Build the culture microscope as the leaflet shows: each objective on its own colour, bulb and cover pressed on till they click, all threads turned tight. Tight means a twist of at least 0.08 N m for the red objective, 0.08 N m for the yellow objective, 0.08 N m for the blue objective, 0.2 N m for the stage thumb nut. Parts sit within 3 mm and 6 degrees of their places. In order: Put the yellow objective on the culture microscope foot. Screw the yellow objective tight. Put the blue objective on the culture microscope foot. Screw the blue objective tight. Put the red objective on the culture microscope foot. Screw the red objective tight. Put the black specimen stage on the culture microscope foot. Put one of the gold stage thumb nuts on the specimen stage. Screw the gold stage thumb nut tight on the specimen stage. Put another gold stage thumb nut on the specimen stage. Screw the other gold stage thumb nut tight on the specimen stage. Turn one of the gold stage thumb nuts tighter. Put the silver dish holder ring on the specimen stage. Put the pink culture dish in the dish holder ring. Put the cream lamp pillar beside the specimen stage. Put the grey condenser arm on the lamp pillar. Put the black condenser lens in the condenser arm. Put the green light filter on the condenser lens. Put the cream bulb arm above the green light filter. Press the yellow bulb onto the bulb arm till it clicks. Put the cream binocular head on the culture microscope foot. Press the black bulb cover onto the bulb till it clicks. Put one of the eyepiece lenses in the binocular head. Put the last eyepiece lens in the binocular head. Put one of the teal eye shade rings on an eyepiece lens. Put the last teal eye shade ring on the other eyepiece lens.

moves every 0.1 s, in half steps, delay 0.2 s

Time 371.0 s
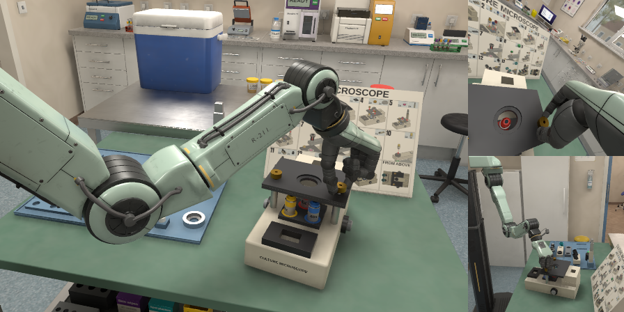C528 R558604412501600501589498546011t519535649i521576650m508554584r486550575e462578354

Rt488503500i511498500
Rt485507500i514493500
Rt488509499i511492499
Rt496508499i504492499
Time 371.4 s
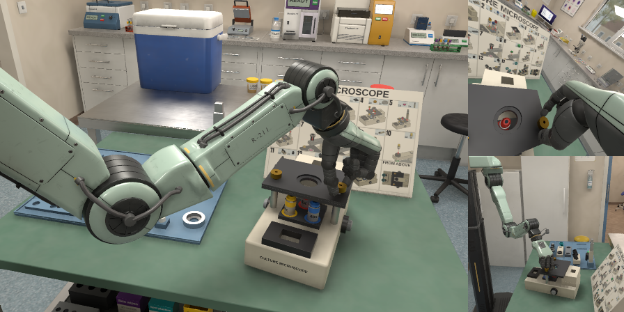C528 R558604412501600501589498545012t510534649i530577651m508554584r486550575e462578354

Rt503508500i498492499
Rt507508500i495492499
Rt507505500
Rt507504500i496495498
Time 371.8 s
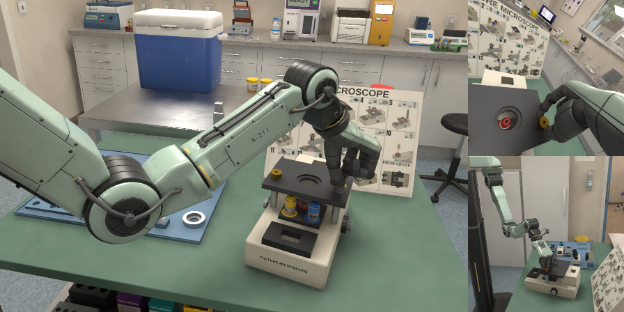C528 R558604412501600501589498545000t504543648i536568650m508554584r486550575e462578354

Rt508503500i496496498
Rt509503499i495497498
Rt510503499i494497498
Rt511503499i493496498
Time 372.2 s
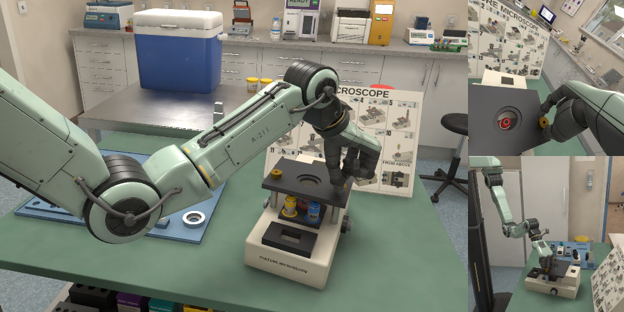C528 R558604412501600501589498546000t506542649i533569650m508554584r486550575e462578354

Rt511504499i493495498
Rt511506498i494494497
Rt510507498i496494498
Rt505500499i497500499
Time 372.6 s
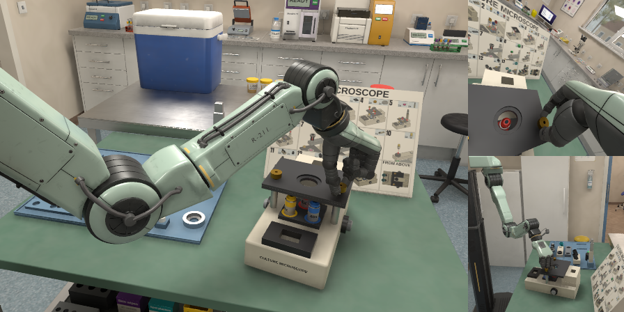C528 R558604412501600501589498546008t513537649i525574651m508554584r486550575e462578354

Rt503497500i499503500
Rt501496500i500504500
Rt497497500i503503500
Rt491501500i509500500
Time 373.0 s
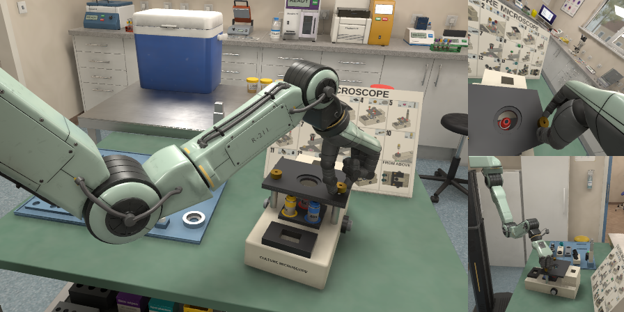C528 R558604412501600501589498546012t519534648i521577650m508554584r486550575e462578354

Rt485505500i513495500
Rt486509500i513492500
Rt492509499i507492499
Rt500508499i500492499
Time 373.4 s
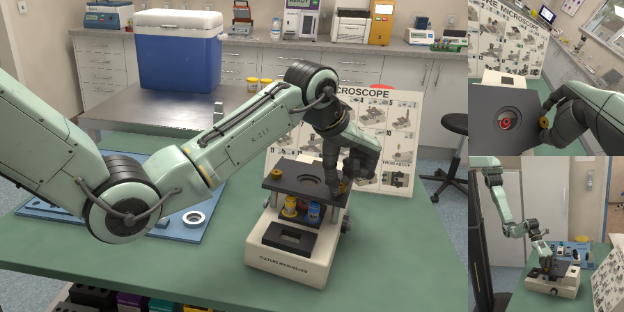C528 R558604412501600501589498545010t507535649i533576650m508554584r486550575e462578354

Rt506508499i496492498
Rt507507500i495492499
Rt507504500i496495499
Rt508503500i496496498
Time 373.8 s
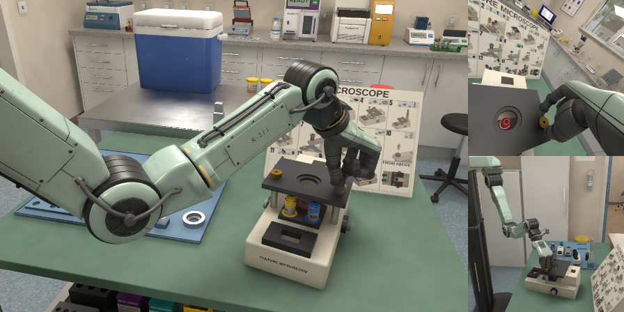C528 R558604412501600501589498545000t504544648i536568650m508554584r486550575e462578354

Ri495496498
Rt510503499i495497498
Rt511503499i494497498
Rt512504499i493496498
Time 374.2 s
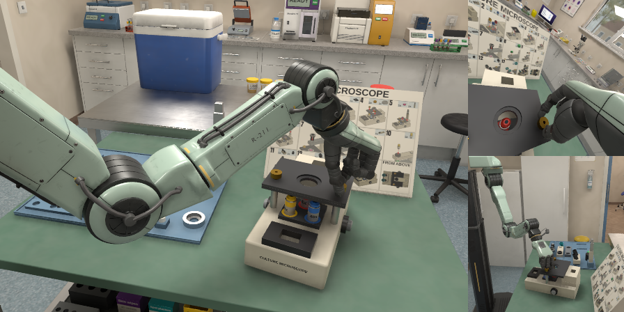C528 R558604412501600501589498546001t506541648i532570650m508554584r486550575e462578354

Rt511505498i493495497
Rt510506498i495494498
Rt508507498
Rt503499500i498502500
